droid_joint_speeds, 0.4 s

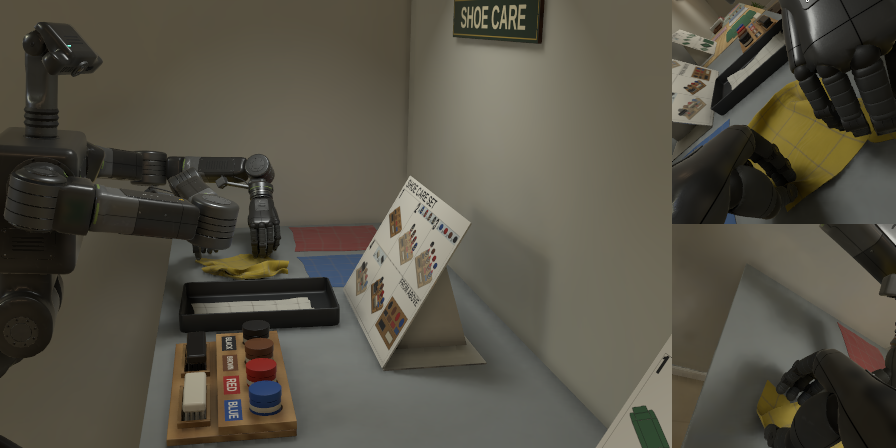R joints 81 -11 -89 89 52 -62 40, 350 268 33, 2 2 -100, 42 91 3, 35, tips 15 22 125, 21 72 126, 4 72 125, -12 73 122, -28 74 110. L joints 71 54 -66 80 112 -80 -75, 492 274 19, 0 -2 -100, 9 100 -2, 1, tips 15 -40 124, 21 -55 125, 4 -57 126, -12 -51 122, -28 -53 109. Torso joints 235. Base. Camera 237 -1648 602, 23 94 -25, 97 -23 0

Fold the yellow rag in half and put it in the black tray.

[-0.05, 0.01, -0.04, -0.01, -0.05, 0.04, 0.00, 0.63, 0.000, 0.000, 0.000, 0.000, 0.000, 0.000, 0.000, 0.000, 0.000, 0.000, 0.000, 0.000, 0.000, 0.000, 0.000, 0.00, 0.00, 0.00, 0.00, 0.00, 0.00, 0.00, 1.00, 0.000, 0.000, 0.000, 0.000, 0.000, 0.000, 0.000, 0.000, 0.000, 0.000, 0.000, 0.000, 0.000, 0.000, 0.000, 0.000, 0.000, 0.000, 0.000]
